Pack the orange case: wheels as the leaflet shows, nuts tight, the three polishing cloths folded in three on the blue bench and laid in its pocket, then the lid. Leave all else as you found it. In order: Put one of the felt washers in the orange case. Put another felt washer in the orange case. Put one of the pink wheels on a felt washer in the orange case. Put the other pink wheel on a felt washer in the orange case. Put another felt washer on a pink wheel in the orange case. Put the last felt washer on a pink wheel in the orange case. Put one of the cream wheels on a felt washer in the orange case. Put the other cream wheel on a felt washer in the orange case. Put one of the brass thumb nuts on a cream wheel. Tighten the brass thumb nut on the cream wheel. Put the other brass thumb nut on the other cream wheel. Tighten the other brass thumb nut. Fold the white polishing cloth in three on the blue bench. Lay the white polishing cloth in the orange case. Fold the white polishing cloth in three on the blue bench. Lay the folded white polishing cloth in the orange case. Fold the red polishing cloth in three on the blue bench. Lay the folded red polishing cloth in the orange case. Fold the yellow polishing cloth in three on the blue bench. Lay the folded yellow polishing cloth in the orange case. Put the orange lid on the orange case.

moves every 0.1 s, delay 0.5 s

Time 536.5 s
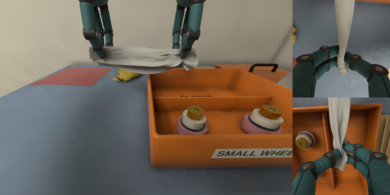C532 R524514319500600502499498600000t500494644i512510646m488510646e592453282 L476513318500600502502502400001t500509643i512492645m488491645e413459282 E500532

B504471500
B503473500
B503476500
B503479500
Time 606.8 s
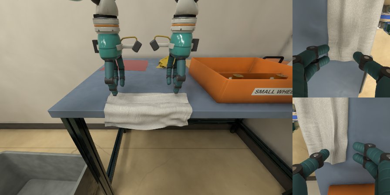C532 R523539331500600500500500600042t500470646i512528647m488529647e582469286 L478539328500600500500500400042t500530646i512471646m488471647e417474285 E500532

R500499499 L500499499
R500499497501500500500 L499499498501500500500
R500498496502500500500 L499498497502500500500
R501498495502500500500 L499498496502500500500
R501498494503500500500 L499497496503500500500
R501498493503500500500 L500497495503500500500
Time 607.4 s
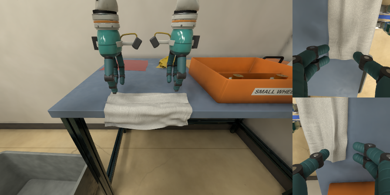C532 R523539331500600500500500600042t500470646i512528647m488529647e582469286 L478538328500600500500500400042t500530646i512471646m488471647e417474285 E500532

R501497492504501500500 L499497493504500500500
R501496491504501500500 L498496493504500500500
R500496490505500500500 L498496492504500500500
R501496490505500500500 L499495492505500500500
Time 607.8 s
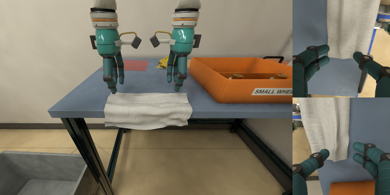C532 R524538329500600502500498600042t500470646i512528647m488529647e584468285 L477537327500600503500503400042t500530646i512471646m488471647e415473284 E500532

R502496489505500499500 L498495491506500501500
R502495488506500499500e509491496 L498495490506500501500
R501496487507500500500 L498496490506500500500
R501497488507500500500 L499497490507500500500
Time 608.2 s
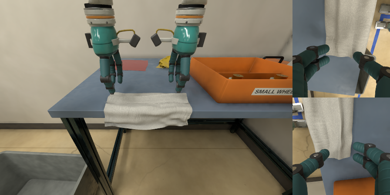C532 R524536326500600508501492600042t500470646i512528647m488529647e588467284 L477536324500600508500508400042t500530646i512471646m488471647e411472283 E500532

R501500489507500500500 L499499491508500500500
R501501491507500500500 L500501491508500500500
R500503491507500500500 L500503492507500500500
R500503491508500500500 L499503492507500500500
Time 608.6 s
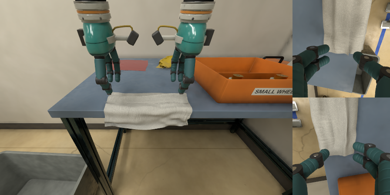C532 R524534321500599516500484599042t500470646i512528647m488529647e592464282 L476534321500599517500517401042t500530646i512471646m488471647e408471281 E500532

R500503492508500500500 L499503492507500500500
R500502492508500500500 L500503491508500500500e497499499
R501503492507500500500 L500503492508500500500e498500499
R501504492507500499500 L500502492508500500500
